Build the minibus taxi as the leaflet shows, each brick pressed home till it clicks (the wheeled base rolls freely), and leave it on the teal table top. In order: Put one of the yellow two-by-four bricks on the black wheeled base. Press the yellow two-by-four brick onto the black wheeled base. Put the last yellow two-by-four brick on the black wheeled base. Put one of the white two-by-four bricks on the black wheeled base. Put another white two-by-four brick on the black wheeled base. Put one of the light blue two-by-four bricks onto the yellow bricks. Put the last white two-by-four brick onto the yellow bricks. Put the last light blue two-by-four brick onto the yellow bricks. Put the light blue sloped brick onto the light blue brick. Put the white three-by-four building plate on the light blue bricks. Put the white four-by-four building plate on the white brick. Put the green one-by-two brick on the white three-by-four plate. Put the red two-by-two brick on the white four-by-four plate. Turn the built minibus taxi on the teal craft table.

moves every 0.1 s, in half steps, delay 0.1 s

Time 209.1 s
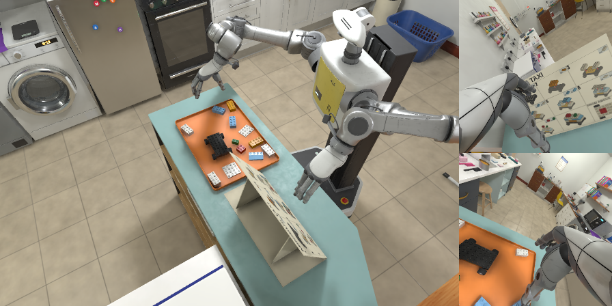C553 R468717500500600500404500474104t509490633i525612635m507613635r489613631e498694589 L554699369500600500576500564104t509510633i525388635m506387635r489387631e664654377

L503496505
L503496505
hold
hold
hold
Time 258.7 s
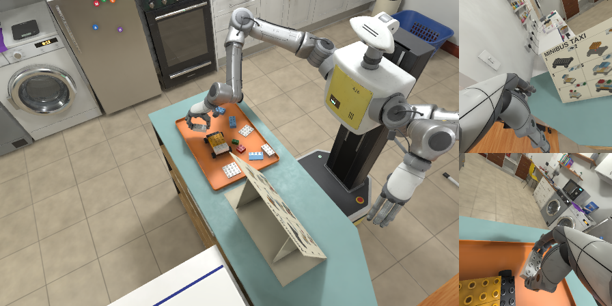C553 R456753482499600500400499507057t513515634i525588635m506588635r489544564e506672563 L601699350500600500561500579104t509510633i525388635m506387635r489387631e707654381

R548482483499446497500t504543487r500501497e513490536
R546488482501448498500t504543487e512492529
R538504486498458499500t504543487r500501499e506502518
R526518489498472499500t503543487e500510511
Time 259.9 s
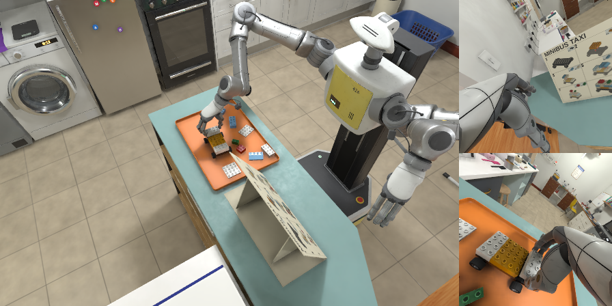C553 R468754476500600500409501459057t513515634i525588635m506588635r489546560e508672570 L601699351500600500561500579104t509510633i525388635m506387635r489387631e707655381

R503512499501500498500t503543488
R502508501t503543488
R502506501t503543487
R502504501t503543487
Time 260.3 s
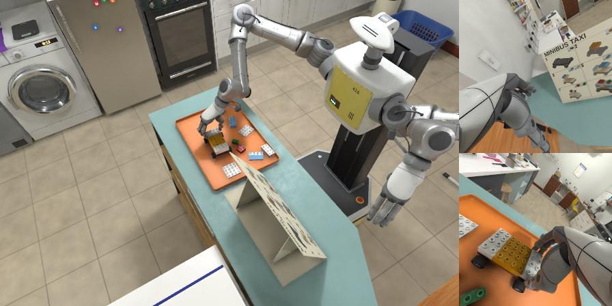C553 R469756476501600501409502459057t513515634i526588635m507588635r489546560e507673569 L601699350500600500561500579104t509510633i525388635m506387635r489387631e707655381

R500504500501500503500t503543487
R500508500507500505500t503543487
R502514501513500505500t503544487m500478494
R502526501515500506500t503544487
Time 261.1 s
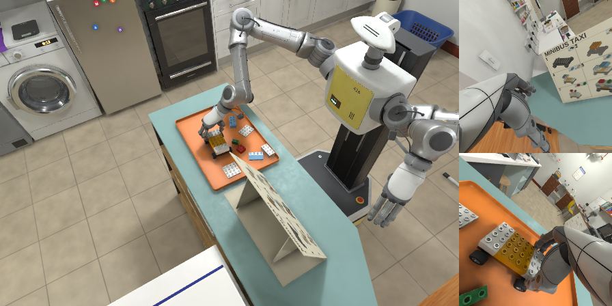C553 R469760475495599512409500459057t513513634i526586635m508587635r489546560e505674562 L601699350500600500561500579104t509510633i525388635m506387635r489387631e706655381

R501490507t504545487
R502488505t504545487
Rt504544487
Rt504544487
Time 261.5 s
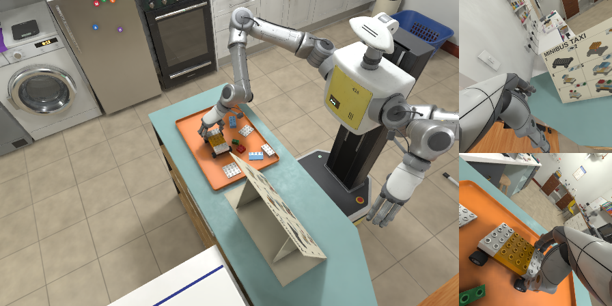C553 R468758476496599512409501459057t513514634i526587635m508587635r489546560e505673563 L601699350500600500561500579104t509510633i525388635m506387635r489387631e707655381

Rt504544487
Rt504544487
Rt504544487
Rt502523497i499489499m499489498
R502502501t500499500i500499500m500499500
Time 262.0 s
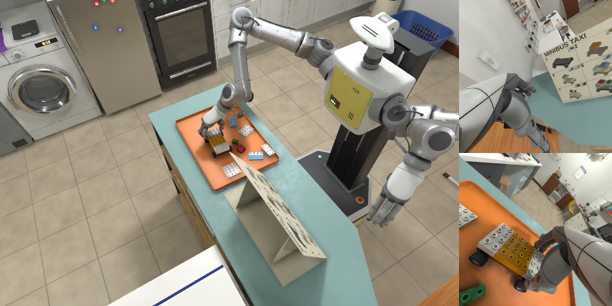C553 R469758476496599512409501459058t513513634i526587635m508587635r489546560e505673563 L601699350500600500561500579104t509510633i525388635m506387635r489387631e707655381

R502504501i500501500m500501500
hold
Rt500501500i500501500m500501500
R501496503i500501500m500501500
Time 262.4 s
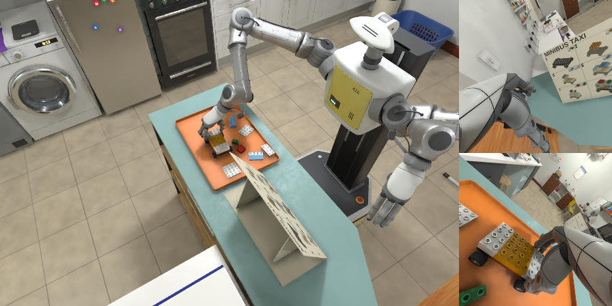C553 R469759476496599512409501459062t512511634i526589635m508589635r489546560e505674563 L601699350500600500561500579104t509510633i525388635m506387635r489387631e707655381

R501494503t500497500i500505500m500505500
R501490503t499493499i500508500m500508500r500498505e502490496
R500476504500498500500t499492500i499510500m499510500r500499506e506480500
R503452510500496500500t499496500i499506500m499506500r500499506
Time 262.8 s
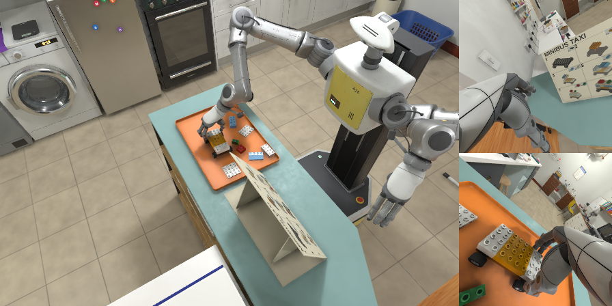C553 R468757476496599512409501459076t511505633i526597635m508597635r489545565e506671563 L601699350500600500561500579104t509510633i525388635m506387635r489387631e707654381

R505446535499486497500i499501500m499501500r500499506
R508458575496470494500t500501500i500498500m500498500
R511476606492458492500t500501500r500499503
R513490620492454492500
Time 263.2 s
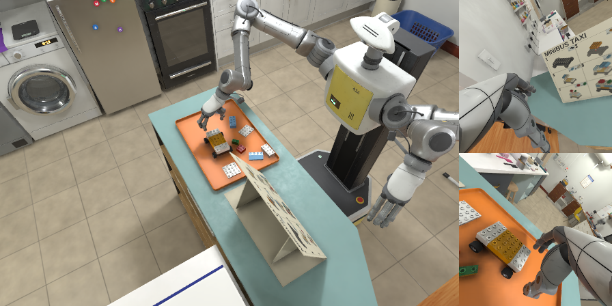C553 R470748489497600509419502441078t511504634i526597635m507598635r489544570e514668582 L601699350500600500561500579104t509510633i525388635m506387635r489387631e707654381

R513498622492452492500r500500501e574504619
R511500619492452492500e577500601
R511510610492454494500
R512528598493460497500
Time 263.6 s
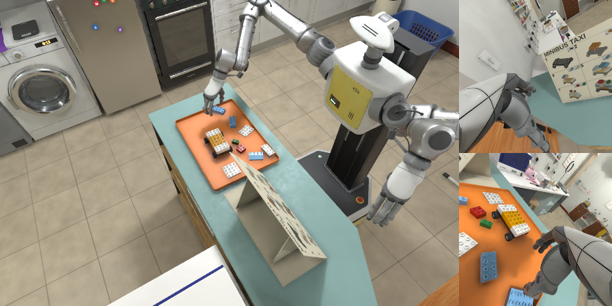C553 R472749514499600502444501417077t511504634i526597635m507597635r489543571e530670605 L601699351500600500561500579104t509510633i525388635m506387635r489387631e707655381

R508542570494472498500
R504546538499486497500
R501536513501494498500
R503518503
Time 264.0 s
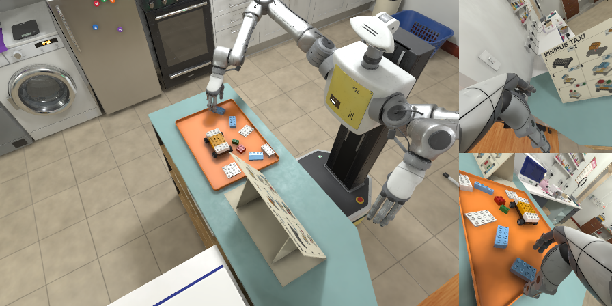C553 R473758523500600500457500410077t511504634i526597635m507597635r489544571e533673610 L601699351500600500561500579104t509510633i525388635m506387635r489387631e706655381

hold
hold
L504498502
hold
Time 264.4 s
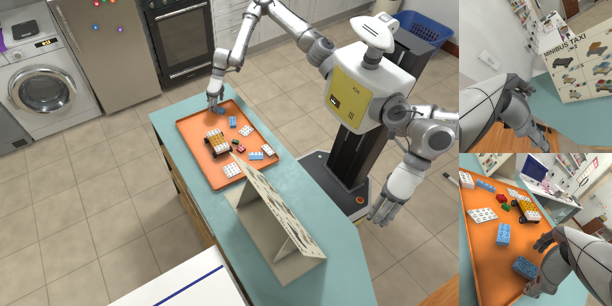C553 R473758523500600500457500410077t511504634i526597635m507597635r489544571e533673610 L601699351500600500561500579104t509510633i525388635m506387635r489387631e707654381

hold
R503498499
hold
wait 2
R502506501t501504500i500497500m500496500
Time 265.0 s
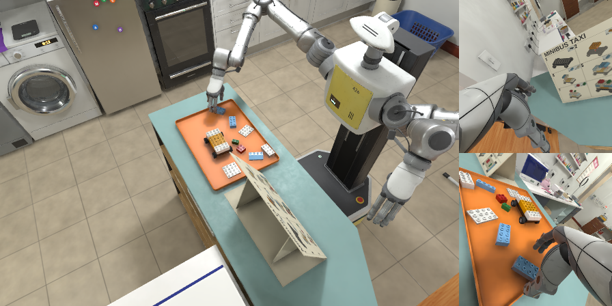C553 R473758523500600500457500410077t511504634i526597635m507597635r489544571e533673610 L601699351500600500561500579104t509510633i525388635m506387635r489387631e707655381

R503512499t501508500i500493500m500493500
R503516499t502510500i500490500m500490500
R502516501t502511500i500489500m500490500
R501514503t500504500i500498500m500498500
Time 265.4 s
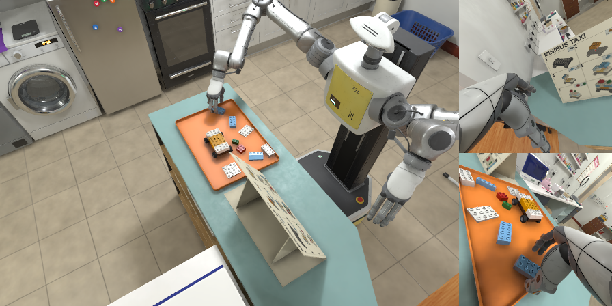C553 R473761523500600500457500410056t513515634i526587635m507587635r489544571e532673609 L601699351500600500561500579104t509510633i525388635m506387635r489387631e707655381

R502512501t501516498i499493499m500492498r500500498
R502512501t500499500i500498500m500497500r499500500
R502510501t500501500i500496500m500496500r500500501
R502508501t500507500i500495500m500496500r501500500
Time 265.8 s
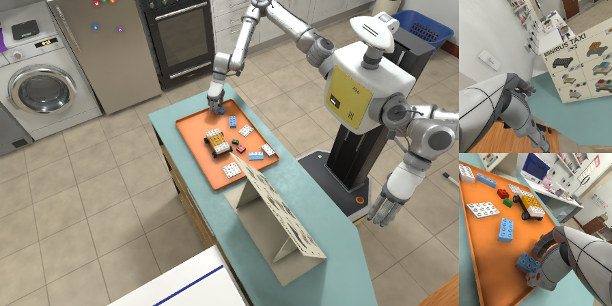C553 R473764523500600500457500410047t514520633i525583635m507582635r489543571e531674609 L601699351500600500561500579104t509510633i525388635m506387635r489387631e707655381

R502506501t502523495i499489498m499490497r500500497
Rt500500501i500499500m499500500r499500500
Rt498490501i501505500m500504501r500500501
Rt498486502i501506501m501506502
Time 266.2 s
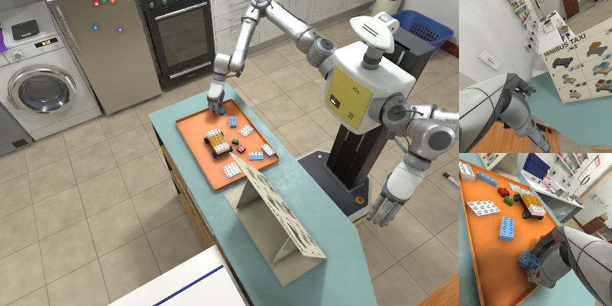C553 R473765523500600500457500410038t514525634i525579635m506580635r489543571e531674608 L601699351500600500561500579104t509510633i525388635m506387635r489387631e707654381

Rt499494501m501503501
Rt500503500i500499500m500499500
R502500501t501507500i500495500m500495500
Rt501507500m500495500
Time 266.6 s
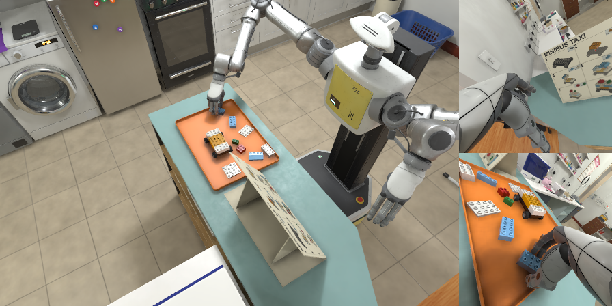C553 R473765523500600500457500410041t514523634i526580635m507580635r490544571e531674608 L601699351500600500561500579104t509510633i525388635m506387635r489387631e707654381

R502500501t501505500i500495500m500495500
Rt501504500i500495500m500495500
Rt501504500i500495500m500495500
R501496498t501504500i500495500m500495500
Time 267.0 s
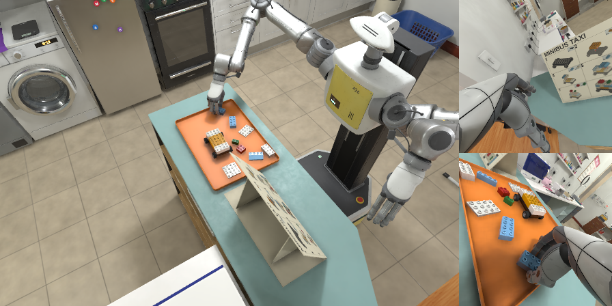C553 R473766523500600500457500410030t515528634i526574635m507574636r490544571e531675608 L601699351500600500561500579104t509510633i525388635m506387635r489387631e707655381

R499480482500490500500t500501500i500499500m500499500e488484482
R496462462500478500500t501516495i499493498m499493497r500500499
R494454435500464500500t503531489i498486496m499486494r500500497
R494454415500454500500t505541482i497480493m499481491
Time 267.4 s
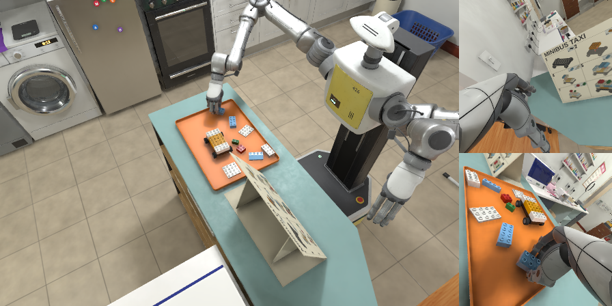C553 R472759515500600500471500404026t515530634i526573635m507573635r490544570e526671602 L601699351500600500561500579104t509510633i525388635m506387635r489387631e707654381

R491458406500450500500t504539483r500500497
R491460406500448500500t504539483i497479493m499480492r500500497
R493460406500448500500t504539483r500500497
R493462406500450500500t504539483r500500497e446512406
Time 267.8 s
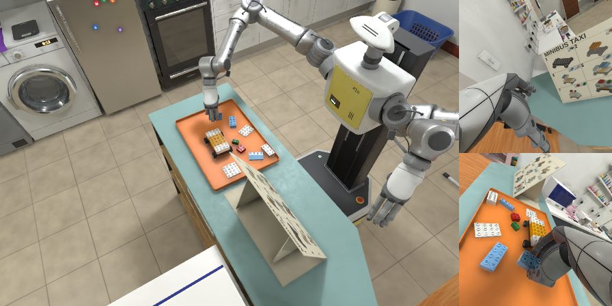C553 R470751495500600500509500400025t515531634i525573635m506572635r490544566e515672586 L601699351500600500561500579104t509510633i525388635m506387635r489387631e707654381

R492470410500450500500t504539482m499480491r500501497e449514399
R493478417500454500500t504539482r500501497
R496498440500468500500t504539482r500501497
R498516467500482500500t504539483
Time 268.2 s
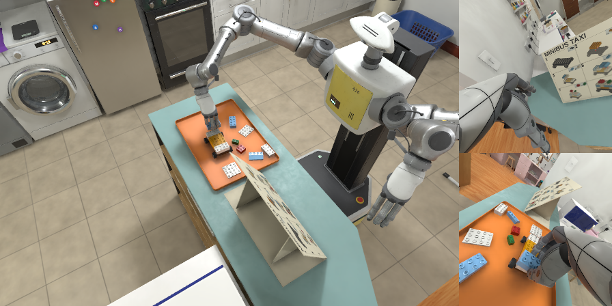C553 R469747478500600500540500408025t515531634i525573635m506572635r490545562e506676568 L601699350500600500561500579104t509510633i525388635m506387635r489387631e707654381

R500514489500492500500t504539483r499501499
Rt504539483r499502499
Rt503539483
Rt503539483
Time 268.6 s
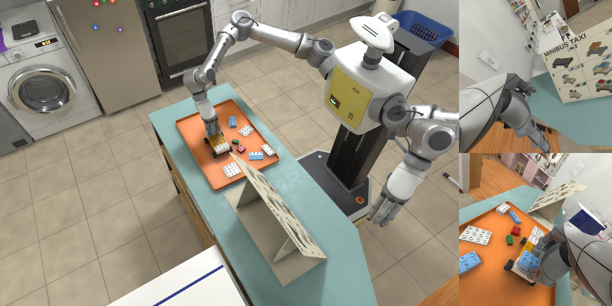C553 R469749476500600500543500410025t515531634i525573635m506572635r489547560e505678565 L601699351500600500561500579104t509510633i525388635m506387635r489387631e707654381

Rt503539483
Rt503539483m500480491
Rt503539483
R500498504t503539483
Rt503539483
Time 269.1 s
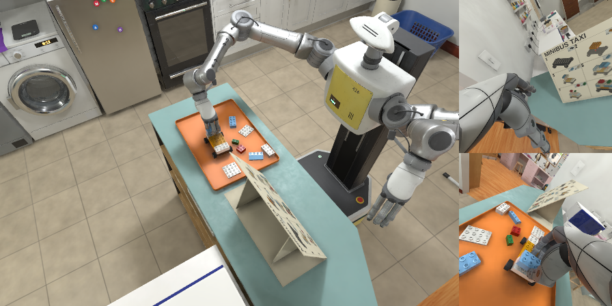C553 R468749476500600500543500410025t515531634i525573635m506572635r489547560e505678565 L601699350500600500561500579104t509510633i525388635m506387635r489387631e707654381

Rt503539483
Rt503539483
Rt502539483
R501502503498498499500t502539483
R499510502499494497500t502539483
R499512502499494497500t502539483
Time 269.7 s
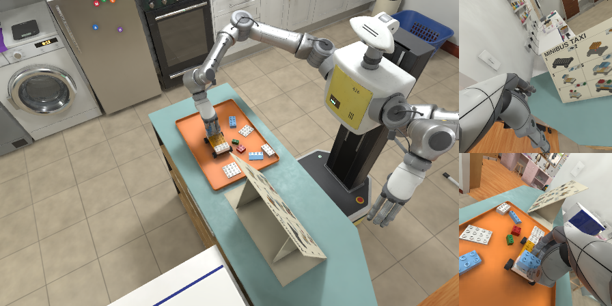C553 R468750476501600500545500411025t515531634i525573635m506572635r489547560e504679565 L601699351500600500561500579104t509510633i525388635m506387635r489387631e707654381

R501510503t502539483
R501506503t502539483
R499504502t502539483
R500504500502500501500t502539483
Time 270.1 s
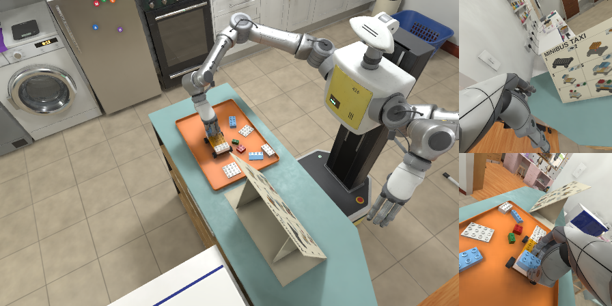C553 R468752477501600500546499411025t515531634i525573635m506572635r489547560e504680564 L601699351500600500561500579104t509510633i525388635m506387635r489387631e707654381

R503510499506500502500t502539483
R503520499508500506500t502539483
R502532501508500506500t501539483e496500483
R501536503507500503500t501539483
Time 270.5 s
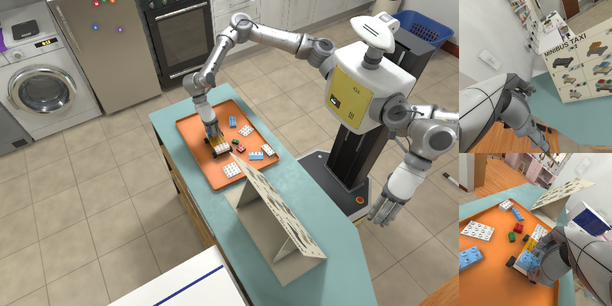C553 R468753476498600504546504411025t515531634i525572635m506572635r489547560e503679562 L602699351500600500561500579104t509510633i525388635m506387635r489387631e707654381

R500534506t505540482
R499526508t505540482
R499510508t505541482
R499504508t505540482
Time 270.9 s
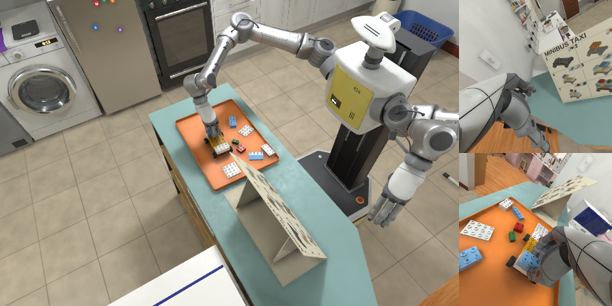C553 R468753476498600505546505411025t515530634i525572635m506571634r489547560e504679562 L601699350500600500561500579104t509510633i525388635m506387635r489387631e706655381

R500502504t505540482
Rt505540482
Rt505540482
Rt505540482
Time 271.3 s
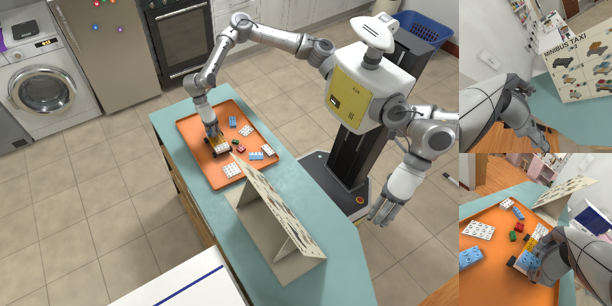C553 R468753476498600506546506411025t515530634i525572635m506571635r489547560e504678562 L601699350500600500561500579104t509510633i525388635m506387635r489387631e707654381

Rt505540482
Rt505540482
R500506504498500499500t505540482
R500520506490500498500t505540482
R500532506484500498500t505540482
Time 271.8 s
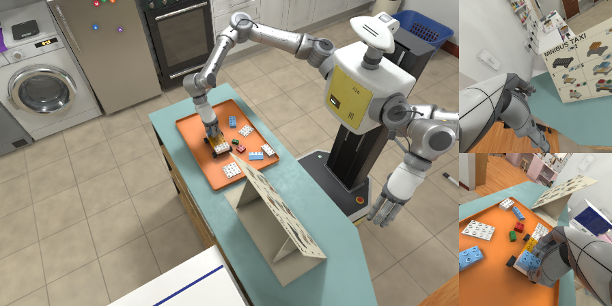C553 R468753476498600504546504411025t515530634i525572635m506571635r489547560e504680563 L601699350500600500561500579104t509510633i525388635m506387635r489387631e707654381

R499534508t505540482
R500528506496500498500t505540482
R500514506t505540482e500500500
R500502506t505540482
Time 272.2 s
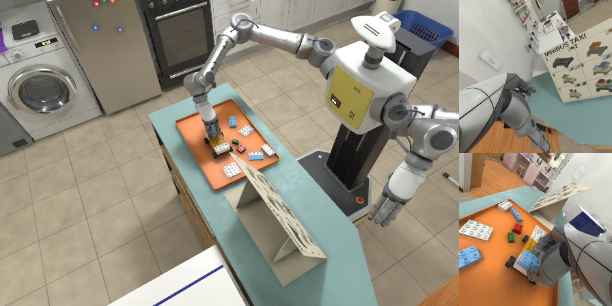C553 R468753476499600496545497411025t515531634i525572635m506572635r489547560e504681566 L602699351500600500561500579104t509510633i525388635m506387635r489387631e706654381

R500500504t505540482
Rt505540482
Rt505540482
Rt505540482
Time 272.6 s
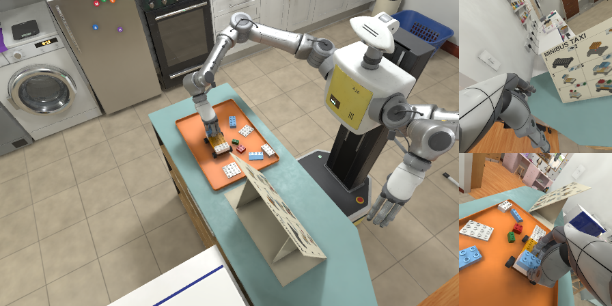C553 R468753476500600497546498411025t515531634i525572635m507572635r489547560e504680566 L601699351500600500561500579104t509510633i525388635m506387635r489387631e707654381

Rt505540482
Rt505540482
Rt505540482
Rt502525491i499487496m500488495
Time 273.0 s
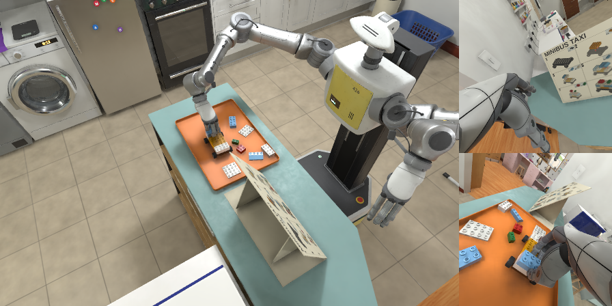C553 R468753476499600497546498411025t515531634i525572635m506572635r489547560e504680566 L601699350500600500561500579104t509510633i525388635m506387635r489387631e707654381

R501500503t500504499i500498499m500498499
R501498503t500499500i500501500m500501500
hold
R501496503i500501500
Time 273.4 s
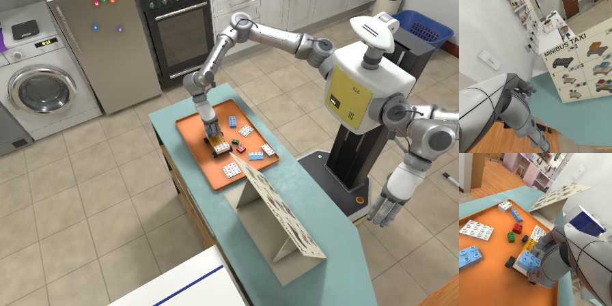C553 R468753476500600497546498411029t515528634i526574635m507574635r489547560e504680566 L601699350500600500561500579104t509510633i525388635m506387635r489387631e707654381

R502492501t500500499m500501500
R509480499t500497500i500504500m500504500
R524460495t499491500i500507500m500508500r500498504
R547454487502498501500t498489500i500510500m500510500r500499505
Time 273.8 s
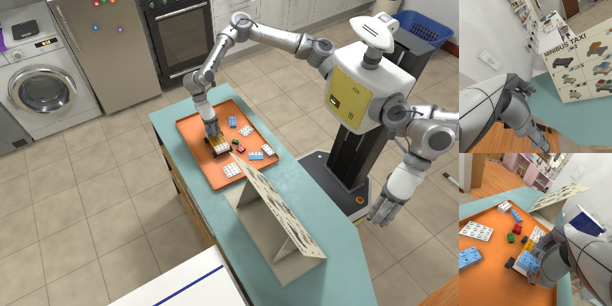C553 R469750476500600497545498411034t515526634i526577635m507576635r489547560e505678567 L601699350500600500561500579104t509510633i525388635m506387635r489387631e707654381

R582470473502496501500t498489500i500511500m500510500r500499506e512464503
R606488464503496499500t498490500i500511500m500510500r500499506e512464498
R616496461501496498500t498491500i500511500m500510500e509470495
R618498460501496498500i500506500m500506500r501499504e507470488
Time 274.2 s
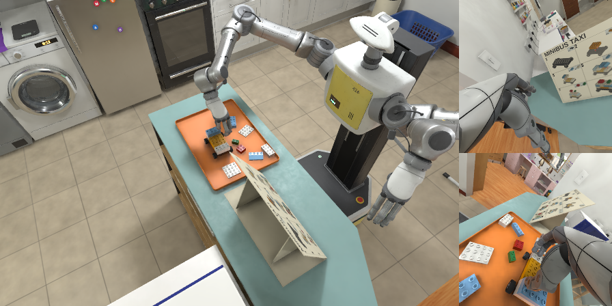C553 R487745470499600499548499412061t512513634i526590635m507589635r489545568e508670567 L601699351500600500561500579104t509510633i525388635m506387635r489387631e707654381

R618500460500494500500i500502500e505470478
R620500461500494500500i500499500e504468469
R620498461501496498500e506464459
R610510463501496498500e505466450
